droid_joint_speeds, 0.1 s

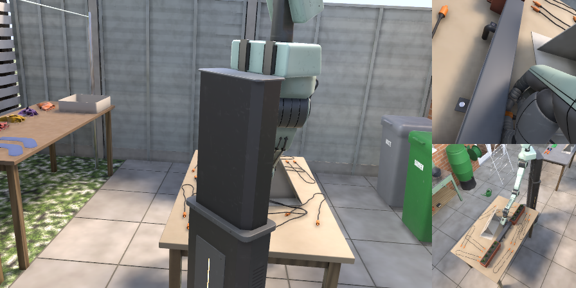R joints -54 37 54 -4 -73 25, 464 555 26, -31 -10 -95, 81 49 -31, 0, tips 17 43 128, 24 69 131, 8 54 76, -13 52 67. Torso joints 693. Base. Camera -733 -654 803, 62 73 -30, 77 -63 5

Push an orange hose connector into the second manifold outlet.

[0.00, 0.01, 0.01, 0.00, -0.02, -0.01, 1.00, 0.000, 0.000, 0.000, 0.000, 0.000, 0.000, 0.000, 0.000, 0.000, 0.000, 0.000, 0.000, 0.000, 0.000, 0.000, 0.00]
